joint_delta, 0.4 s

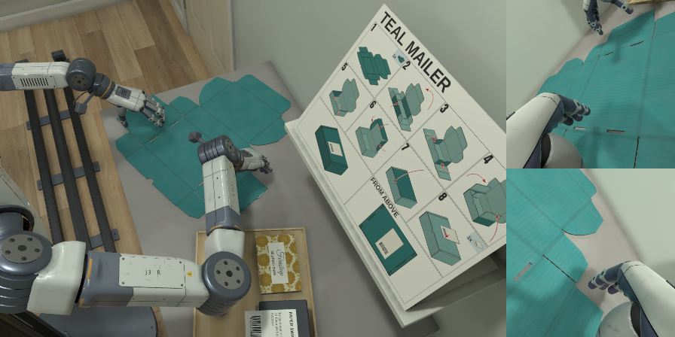R joints 57 35 -74 93 35 -71 52, 602 -150 46, -8 -10 -99, 99 10 -9, 96, tips 15 -12 123, 21 97 127, 4 106 126, -13 107 122, -28 104 102. L joints 22 55 -40 108 67 -42 -17, 504 204 45, 11 -13 -98, -66 73 -17, 96, tips 15 9 123, 21 -106 124, 4 -106 126, -13 -107 122, -28 -104 102. Torso joints 747. Base. Camera 170 -659 1096, 37 41 -83, 74 -67 0

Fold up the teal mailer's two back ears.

R529492518441566602360500t500500500i500509498m500500500 L584451508416484442537500t500503500m500501500
